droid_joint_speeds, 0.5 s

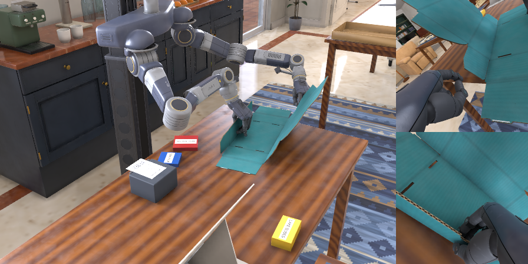R joints 36 68 -91 108 44 -89 75, 443 -91 785, -20 2 -98, 98 -7 -20, 0, tips 15 36 123, 21 49 124, 4 50 124, -12 49 120, -28 87 110. L joints 32 66 -63 36 108 -70 -72, 645 184 778, 1 -31 -95, -46 84 -28, 0, tips 33 -78 94, 29 -110 121, 5 -40 64, -10 -37 59, -22 -37 55. Torso joints 460. Base. Camera 820 -1569 1596, -31 82 -48, 94 34 -3

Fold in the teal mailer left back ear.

[0.00, 0.00, 0.00, 0.00, 0.00, 0.00, 0.00, 1.00, 0.000, 0.000, 0.000, 0.000, 0.000, 0.000, 0.000, 0.000, 0.000, 0.000, 0.000, 0.000, 0.000, 0.000, 0.000, 0.16, 0.04, -0.23, 0.74, -0.25, 0.06, 0.43, 1.00, 0.000, 0.000, 0.000, 0.000, 0.000, 0.000, 0.000, 0.000, 0.000, 0.000, 0.000, 0.000, 0.000, 0.000, 0.000, 0.001, 0.000, 0.000, 0.000]
